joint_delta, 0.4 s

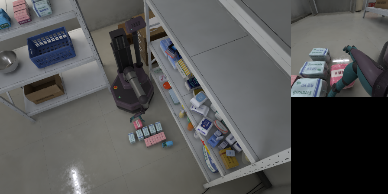R joints -3 95 8 99 66 -63 65, 420 -95 134, 59 -21 -78, -34 -94 0, 96, tips 15 -34 109, 21 127 109, 4 128 109, -13 127 107, -29 121 89. Torso joints 239. Camera 1296 -212 2365, -46 13 -88, 38 92 -6

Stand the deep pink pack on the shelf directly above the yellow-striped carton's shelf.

R497598493388495515482500t500508505i500496503m500497502r500499500l500501498
